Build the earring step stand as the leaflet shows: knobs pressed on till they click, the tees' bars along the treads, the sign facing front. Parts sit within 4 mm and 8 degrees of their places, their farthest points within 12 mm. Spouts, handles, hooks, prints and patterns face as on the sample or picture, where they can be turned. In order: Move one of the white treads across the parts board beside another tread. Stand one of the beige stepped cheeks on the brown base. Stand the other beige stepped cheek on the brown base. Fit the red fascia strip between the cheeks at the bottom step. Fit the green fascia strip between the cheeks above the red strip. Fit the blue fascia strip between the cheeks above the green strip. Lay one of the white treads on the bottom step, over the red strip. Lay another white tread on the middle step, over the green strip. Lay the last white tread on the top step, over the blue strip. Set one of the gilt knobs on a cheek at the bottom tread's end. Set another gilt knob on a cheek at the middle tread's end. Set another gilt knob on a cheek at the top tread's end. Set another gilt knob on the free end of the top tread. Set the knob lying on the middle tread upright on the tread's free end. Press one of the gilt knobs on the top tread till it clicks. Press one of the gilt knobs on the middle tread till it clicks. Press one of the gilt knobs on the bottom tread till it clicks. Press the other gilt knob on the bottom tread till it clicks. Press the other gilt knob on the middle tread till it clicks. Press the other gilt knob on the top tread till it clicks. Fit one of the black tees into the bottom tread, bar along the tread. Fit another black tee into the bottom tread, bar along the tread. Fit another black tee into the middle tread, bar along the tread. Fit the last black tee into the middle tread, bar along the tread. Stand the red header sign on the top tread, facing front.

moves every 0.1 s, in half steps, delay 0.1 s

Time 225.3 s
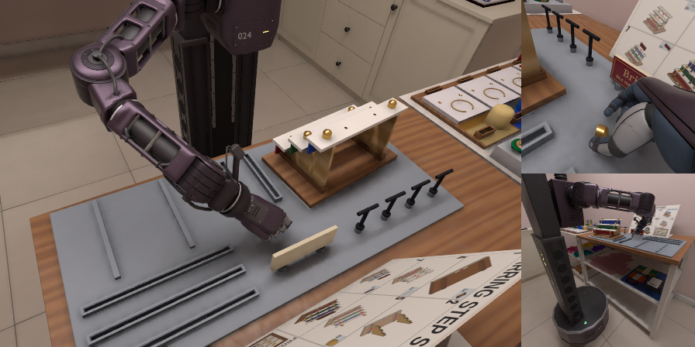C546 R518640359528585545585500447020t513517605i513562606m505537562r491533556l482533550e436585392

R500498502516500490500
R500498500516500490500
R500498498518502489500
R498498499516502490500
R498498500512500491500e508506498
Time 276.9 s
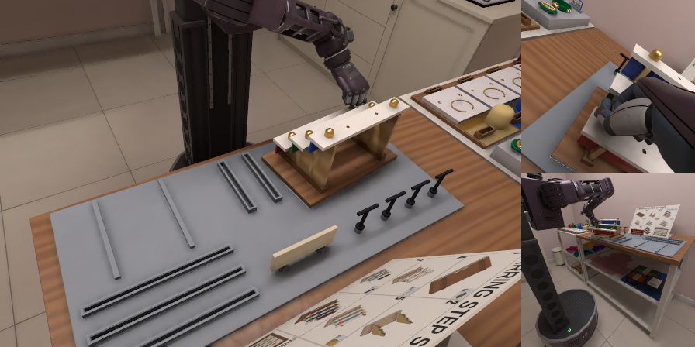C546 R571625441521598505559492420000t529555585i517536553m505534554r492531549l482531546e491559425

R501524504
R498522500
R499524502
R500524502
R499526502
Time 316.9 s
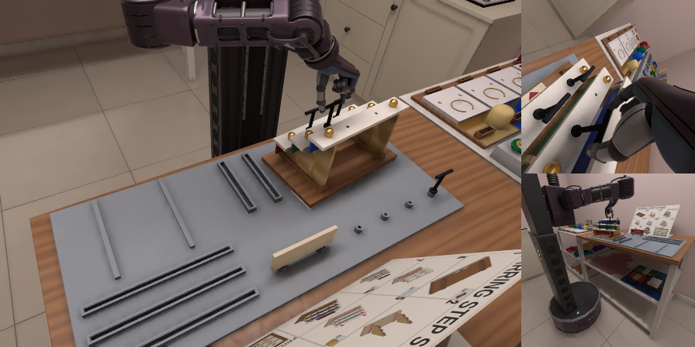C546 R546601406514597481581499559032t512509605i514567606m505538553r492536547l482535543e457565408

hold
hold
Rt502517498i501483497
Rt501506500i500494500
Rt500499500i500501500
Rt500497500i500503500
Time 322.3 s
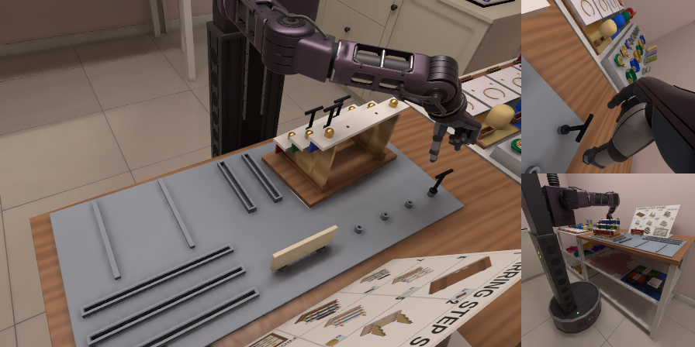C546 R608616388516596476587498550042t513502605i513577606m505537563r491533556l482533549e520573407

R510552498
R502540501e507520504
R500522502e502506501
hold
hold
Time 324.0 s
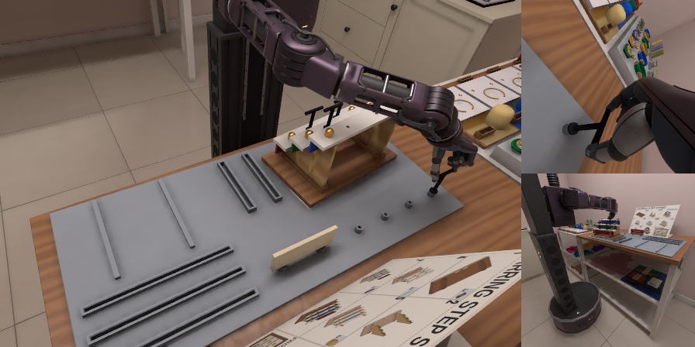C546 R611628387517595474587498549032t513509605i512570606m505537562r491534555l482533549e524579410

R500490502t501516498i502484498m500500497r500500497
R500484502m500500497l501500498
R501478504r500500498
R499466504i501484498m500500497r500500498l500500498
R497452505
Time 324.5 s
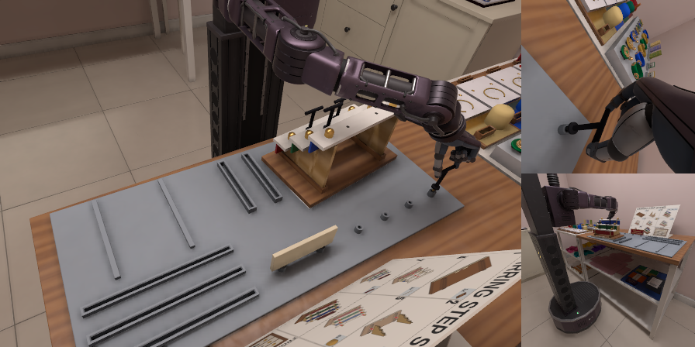C546 R611624387517595474587498549031t513510605i513569606m505537557r492533551l483533546e524578409

R492428508500498502500m500500498r500500498l500500498
R483408513500496502500m500500498r500501498
R470398522500496500500e464438487
R458400531500496500500e447438485
R444410539500496500500t501516498m500501498r500501499l500501499e432444484
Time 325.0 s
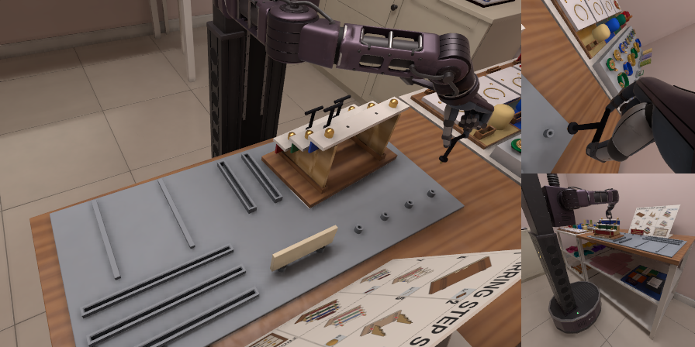C546 R607602390517595474586498551031t513509605i513569605m505537554r492534548l482533544e519566407

R433422546502496500500e424450486
R423436553502496500500
R420446557500496502500
R414456561500496502500r499501499l500501499
R411468564502494501500e409480500
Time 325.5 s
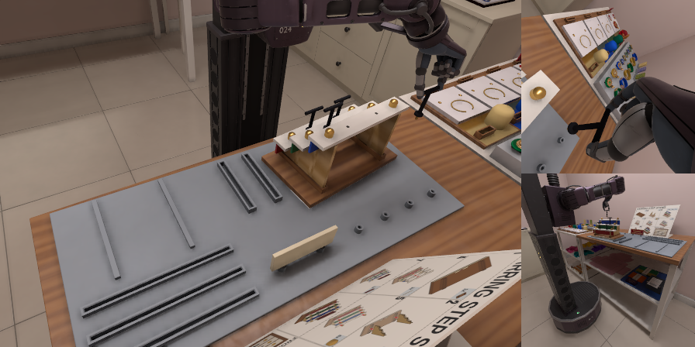C546 R587584403518595474584498554031t513510605i513569605m505538552r492535548l482534543e498554404

R409488564502494500500e408486505
R412508561500494500500
R430542551500494502500
R450568537502494501500
R476568520
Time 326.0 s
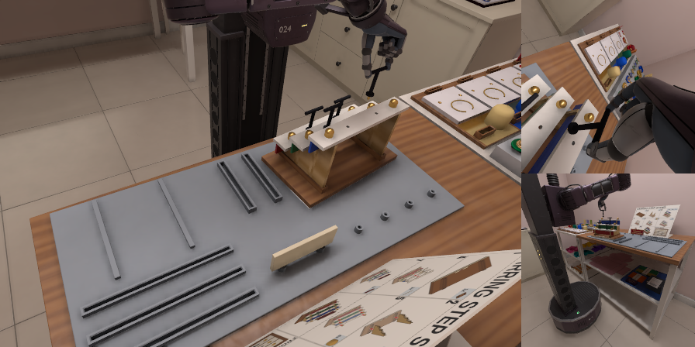C546 R566587417520595475581498558031t513510605i513569605m505538552r491536547l482535542e476552405

R492550508
R499528504
hold
hold
hold
R502506501t502521497i502479497
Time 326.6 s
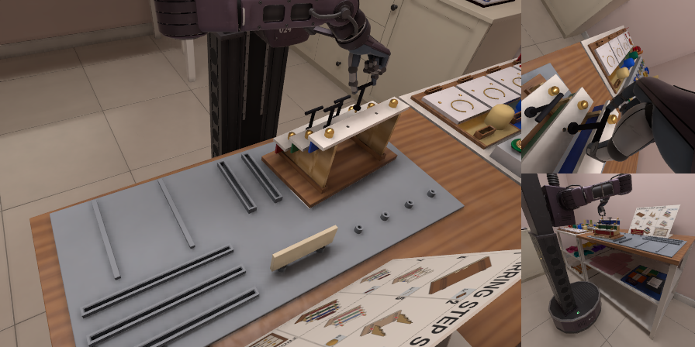C546 R564596419520595477581497559031t513510605i513569605m505538552r491536547l482535542e472558404

R504512501t502522496i502478496
R504514501i501478496
R502514501
R500514502
R499514502498500500500
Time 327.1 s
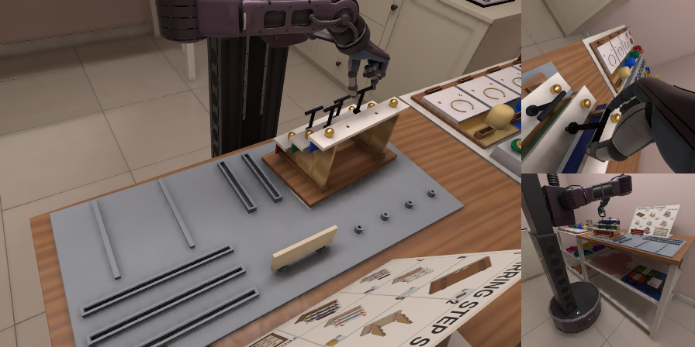C546 R564599419520595477581497559031t513510605i512568605m505538552r491536547l482535542e473559404

R501512504
hold
hold
hold
Rt501511499i502489499
Rt501500500i500499500
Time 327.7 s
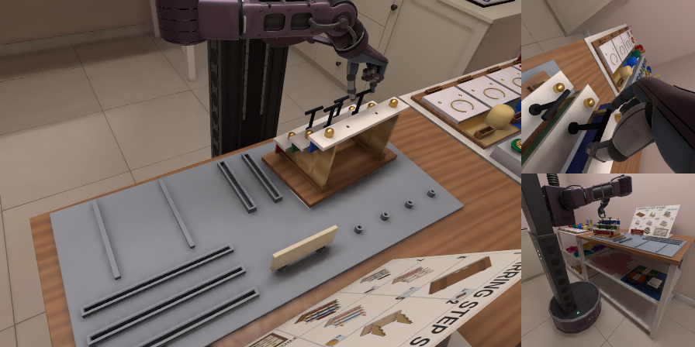C546 R564601419520595476581498559031t513510604i511568605m505538552r491536547l482535542e473560404

Rt500498500i500502500
Rt500496500i500504500
Rt500493500i500508500m500499502r500500501l500500501
Rm500499505r501497503l501498504
Rt500497500i501503500m500500506r500498505l500499503
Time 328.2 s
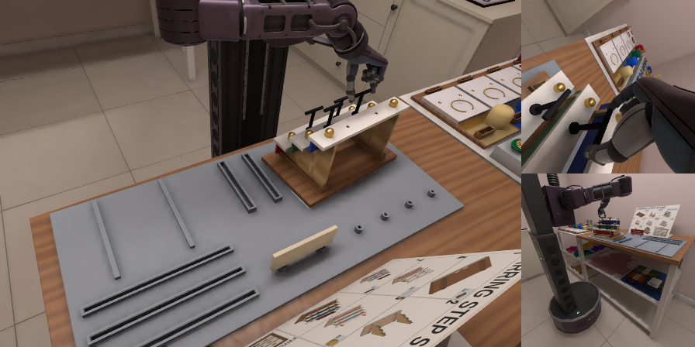C546 R564601419520595476581498559038t513505604i512574605m505538553r491536547l481535543e473560404

Rm500500505r500499503l501499505
Rm500500505r500500502l500500503
Rr500500502
Rl500500501
Rm500500501r500500502l500500501
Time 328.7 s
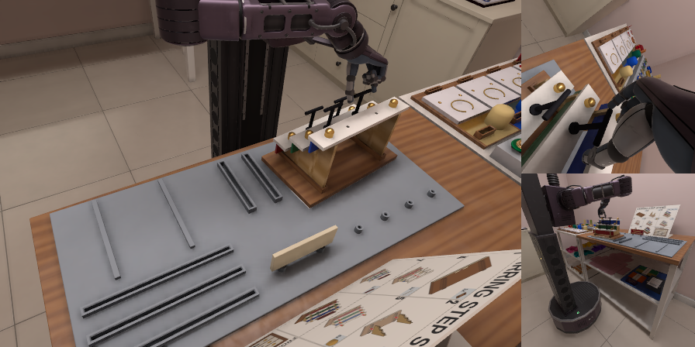C546 R564601419520595476581498559043t513502604i513577605m505537561r492534552l482534548e473560404

R499500502502500501500r500500502
R497504503506498507500
R493508504509496510500r500500502e502498500
R493510504511496512500
R493510506513496511500
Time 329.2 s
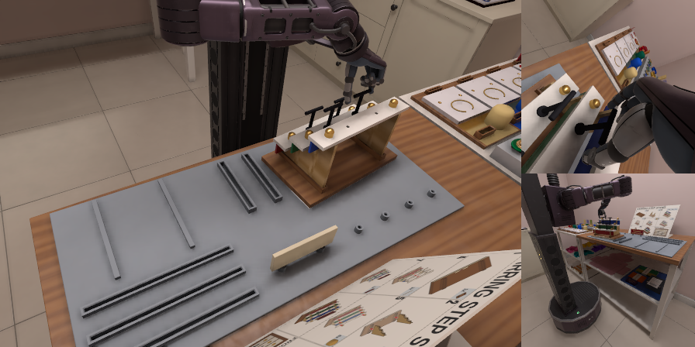C546 R563602419515597481580499560043t513502604i513577605m505537562r492533555l482534549e473560404

R493510506513494511500l501499501
R493508504511494512500
R493508504511496512500
R495510505508498508500
R499514504
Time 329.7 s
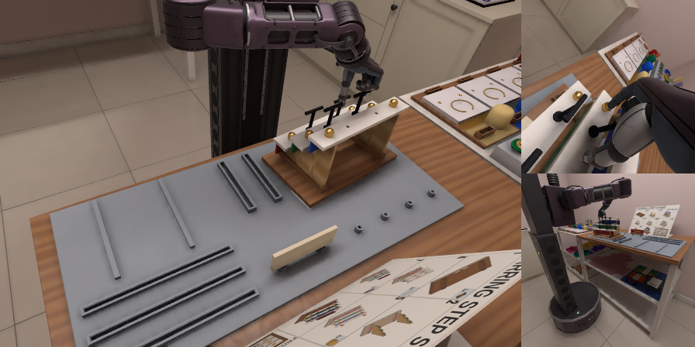C546 R560605420506600493577500563043t513502604i513577605m505537562r492533556l482533550e475562403

R500518502
R500524502
R499526502
R499524502
R500526500m500500501
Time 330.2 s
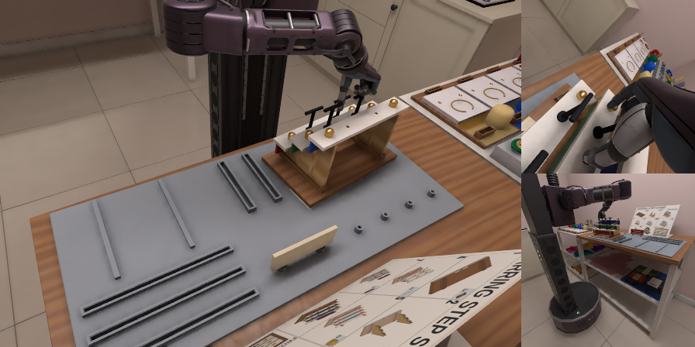C546 R560608421507599493577499564043t513502604i513577605m505537561r492534555l482533550e475564403

hold
Rm500500502
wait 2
R500502498t500512500i500489500
R500480498m500500501e502480501
R501462498t500511500i500489500
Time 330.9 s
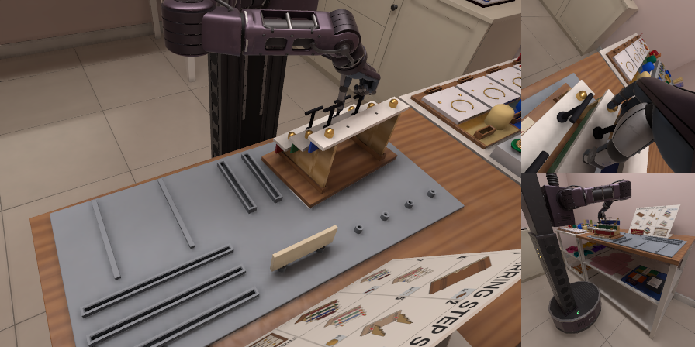C546 R560608421507599493577499564038t513504605i513574606m505536562r492534555l482533550e475565403

R500450502t499509500i500490500
R501452504t499508500i500494500
R501458504t500503500
R500476502t501503499i501492498r500500499
Rt500502500i500497500r500501500
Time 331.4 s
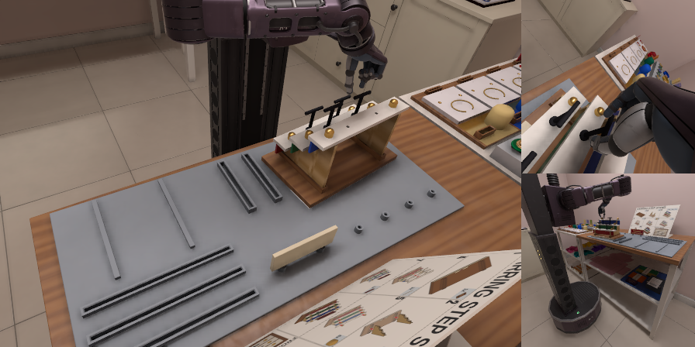C546 R560597420506600493577500564017t512519605i513560606m505536562r492533556l482533550e476559403

R500498502t501507499i501493499m500500499r500500499l500500499
Rt500501500i500502500m500501500r500500501l500500501
Rt500498500i499502500r499500500l500500501
Rt499493501i499508501m500500503r500500501l500500501
Rt499485502i500513502m499502517r500498509l500499503
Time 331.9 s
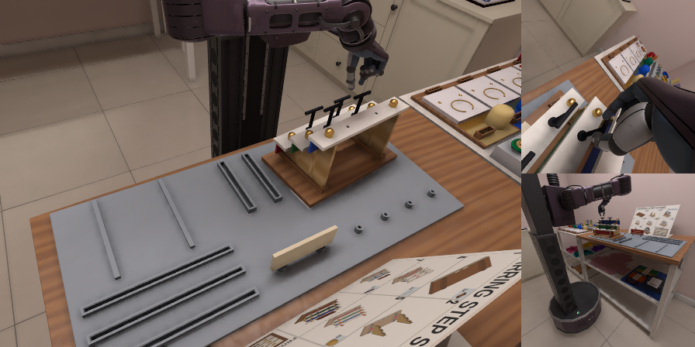C546 R560596420505600493577500564012t513522604i513556605m505537562r492534556l482533551e476558403

Rt500480501i503525501m498519535r499510534l501500521
Rt500475498i504525498m499546537r497533545l498520538
Rt501481497i502517497m499544524r498555533l493549532
Ri503507498m500529507r500541513l493552513
Rm500514500r501521500l497531498
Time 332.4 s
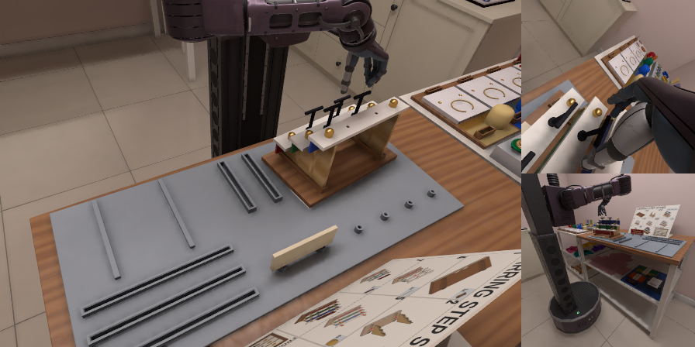C546 R560596420505600493577500564073t512494604i516584606m503575605r489564603l479552590e476558403

Rm500508500r500511498l500511496
Ri500502499m500505500l500506497
hold
Rr500501500
hold
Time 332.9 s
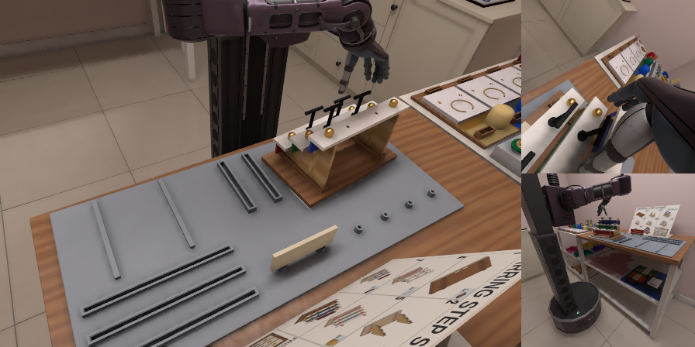C546 R560596420505600493577500564081t513489603i517586605m503589606r489590602l476588586e476558403

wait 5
R496494484500502500500t499516502i500491500m500489500r500489500l501492504
R489490466500508500500t499517502i500490500m500488500r500488500l501491504
R480492447500514500500t500515501i500491500m500489500r500489500l501492504
R476496438500520500500t500510499i500491499m500489499r500489500l500493503e473498507
R478500439502528500500t500511500i500490500m500488500r500489500l500483502
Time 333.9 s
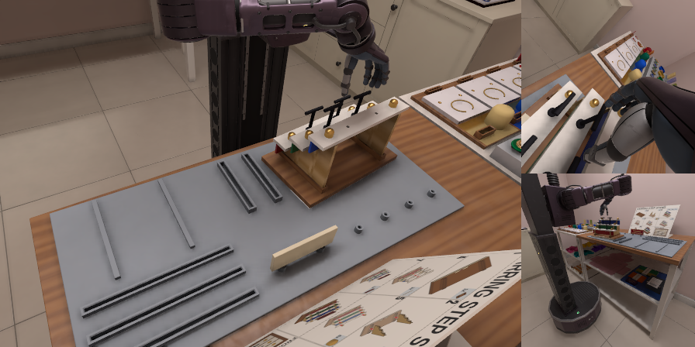C546 R558595414505600493581500559059t512505605i517576606m503578606r490578602l477580590e473559404

R482500447502534500500t500513500i500490500m500488500r500489500l500490501
R483502449500538500500i500488500m500488500r500488500l500490499
R480502445500540500500t501505499i500496499m500498499r500493500
R478502439502538500500t502523493i500487497m500493498r500494500l500494500
R477504434502538500500t500506498i500495499m500498499
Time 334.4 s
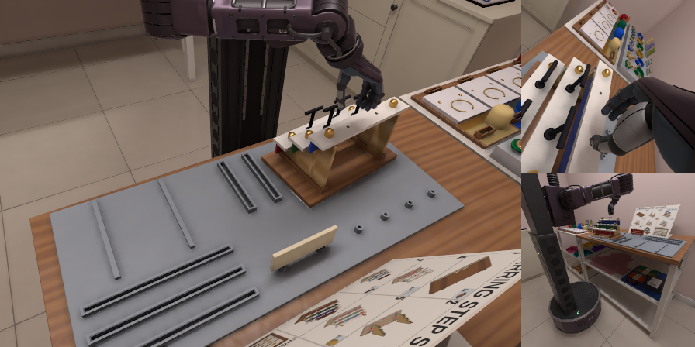C546 R552595398504600494595499532028t513520605i517560605m503561605r490561603l477563591e465559406

R476506430500538500500t502519493i500488497m500493499
R474506428500538500500t499496502i500502501m500501501
R473506424502538500500t499488504i500505502m500500502e487498505
R473508424502538500500m500501501
R476510428500538500500
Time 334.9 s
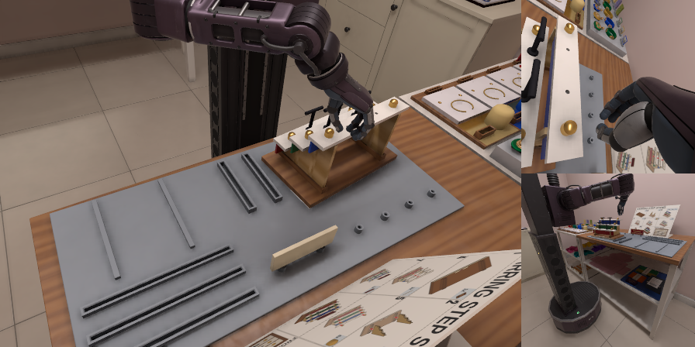C546 R545597378502600495600498497014t513530603i517554605m503558605r490558603l477560592e461560407

R477514432500538502500t500497500
R478516437500538502500
R479520441500538500500
R480522445500538500500
R481526449502538500500
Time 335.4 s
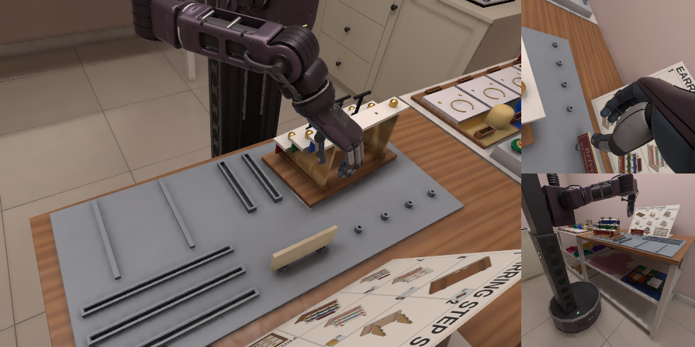C546 R538601360500600496593498463024t513521604i517557605m503558605r490558603l477560592e462561407

R484532453502538500500
R484540453500540500500e513504495
R485548456500538500500e515504494
R486556462500538500500
R488564470500538500500
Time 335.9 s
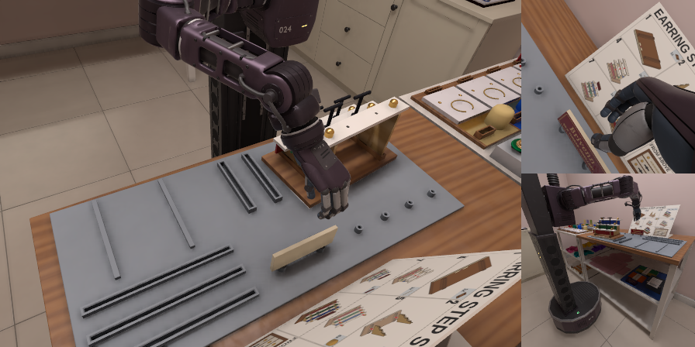C546 R533611347500600498575499433024t513521604i517557605m503558605r490558603l477560592e465563405

R492570477500536500500
R497566488500532500500
R499558496500524500500
R500548500500514498500
R499538502
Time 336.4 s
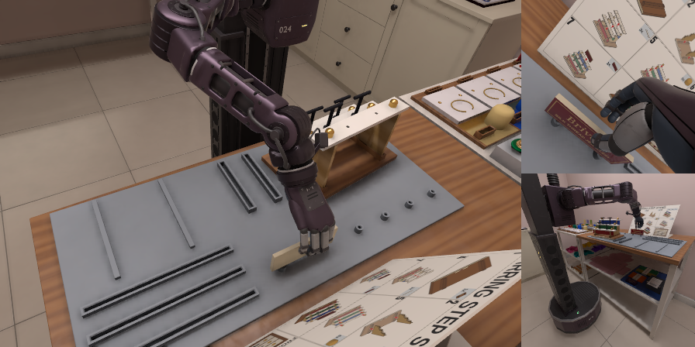C546 R532628341499600500552500414024t513521604i517557605m503558605r490558603l477560592e470568404

R499520502
R501506504
hold
hold
Rt501506500i500494500m500493500r500494500
